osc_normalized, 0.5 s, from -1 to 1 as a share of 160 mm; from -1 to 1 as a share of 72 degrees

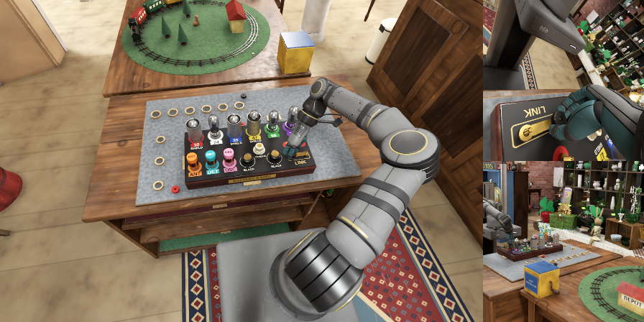R 439 -90 87, 0 0 -100, -58 81 0, 21, tips 13 22 104, 18 57 105, 3 55 106. Base. Head -9 56. Camera 10 148 725, 55 -8 -83, -15 -99 0

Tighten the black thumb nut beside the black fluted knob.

[-0.001, 0.006, 0.004, -0.001, 0.001, -0.788, 0.88, 0.008, 0.041, -0.009, 0.002, -0.031, -0.001, 0.002, -0.009, 0.000, 0.000, 0.000, 0.000, 0.000, 0.000]
